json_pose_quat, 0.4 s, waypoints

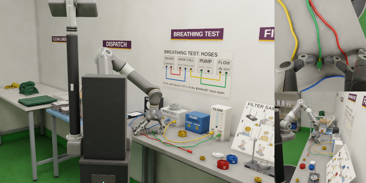R 412 -228 4, 5 1 -100, -11 99 1, 21, tips 0 -23 158, 30 122 160, 0 21 160, -30 125 157. Base. Camera -1254 -210 616, 98 5 -19, 6 -100 1
{"arm": {"position": [0.412, -0.228, 0.004], "rotation": [0.024, -0.057, 0.998, 0.006], "gripper": 0.021, "thumb": [0.000, -0.023, 0.158], "index": [0.030, 0.122, 0.160], "middle": [0.000, 0.021, 0.160], "ring": [-0.030, 0.125, 0.157]}, "base": [0.000, 0.000, 0.000]}

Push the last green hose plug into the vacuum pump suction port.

{"arm": {"rotation": [0.025, -0.057, 0.998, 0.005], "gripper": 0.010, "thumb": [0.000, -0.018, 0.158], "index": [0.030, 0.125, 0.157], "middle": [0.000, 0.014, 0.160]}}
